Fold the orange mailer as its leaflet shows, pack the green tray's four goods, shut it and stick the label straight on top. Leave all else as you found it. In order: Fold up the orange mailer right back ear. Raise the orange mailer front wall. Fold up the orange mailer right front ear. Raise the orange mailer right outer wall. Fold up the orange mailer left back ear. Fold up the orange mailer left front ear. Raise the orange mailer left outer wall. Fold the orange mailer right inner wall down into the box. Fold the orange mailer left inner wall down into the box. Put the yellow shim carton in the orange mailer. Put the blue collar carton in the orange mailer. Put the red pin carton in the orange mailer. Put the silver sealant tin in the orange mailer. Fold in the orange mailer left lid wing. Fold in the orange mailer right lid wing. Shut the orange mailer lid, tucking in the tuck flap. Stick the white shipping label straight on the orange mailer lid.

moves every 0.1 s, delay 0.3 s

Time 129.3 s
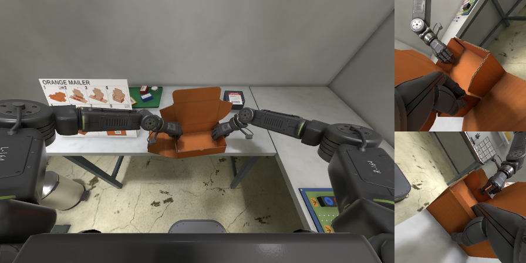C552 R528641352497598521401500484019t515530605i518563606m503562606r488559604l476554592e594570296 L471635349497597523401501485000t512468604i520459605m505459604r492464547l482465543e400553298 E500552

Rt504532481i498483493m500498499r502484492
Ri497484493m500499500r503485492l503488495
hold
hold
hold
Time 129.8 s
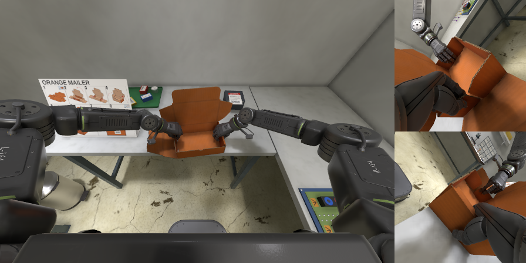C552 R529641352498598521401501484006t516535604i520552604m503555605r488550601l477549591e594570296 L471635349497597523401501485000t511468604i520460605m505459604r492464547l482465543e400553297 E500552

L503504501497501500500t503478490i496511495m499509495
L507498502496501500500t500499500i500501500m500501500
L509488504495502500500t500501500i501499500m500499500
L511476503495501499500t500501500i501499500m499498500e505491504
Re500498500 L514464499495500499500t501500499i500498500m500497500e506482504
L520461494493498499500t501500499i500496500m499497500e508480506
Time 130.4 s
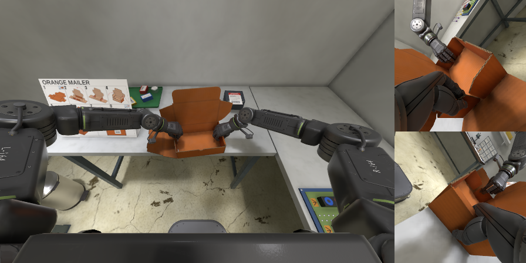C552 R529641352498598520401501484006t516534604i520551604m503555606r489549601l477548591e594570295 L472634349497598520401500485000t511470604i520458605m506459604r492464547l482465543e401554298 E500552

L535475489489496498500t502505499i501485499m499491501r500501503l500501503e520488513
L547496486486494498500t502511500i502475499m500485501e533499519
Rl502494497 L548522485488494498500t503519500i500479499m500481501r500501506l500502505e538510520
Rl503493496 L540542485t503523500i500481500m501481501r500501504e535521516
Rl504492495 L526552487497497499500t504521499r500500503l500500502e527528510
